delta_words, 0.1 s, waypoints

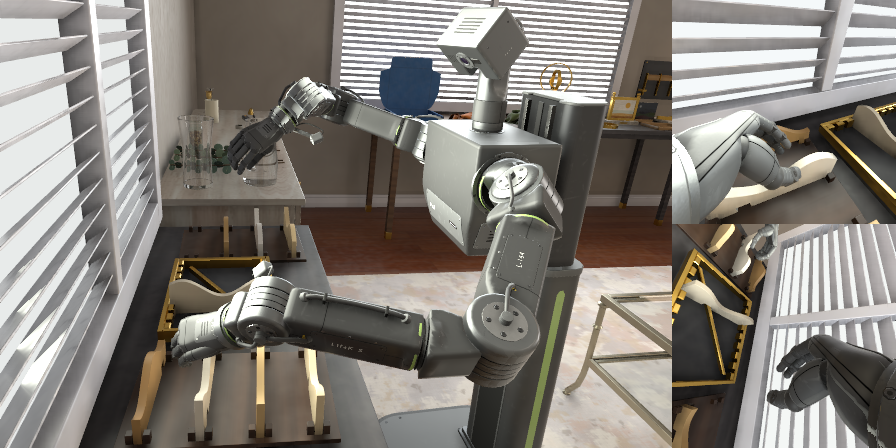R -182 300 1101, -51 82 26, -47 -1 -88, 26, tips 13 20 105, 18 59 106, 4 58 105, -10 59 103, -23 61 92. L -177 472 686, -8 76 64, 99 0 13, 26, tips 13 -20 104, 18 -58 105, 3 -59 105, -10 -59 102, -23 -61 92. Base. Camera 1331, 2 36 93, 100 -6 0

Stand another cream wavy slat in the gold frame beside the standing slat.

R away 1 tipaway 0 open 1t500500500r500500500l500499500 L down 41 near 1 tipaway 0 close 10t500495500i500504500m500506500r500506500l500505500 B500500500
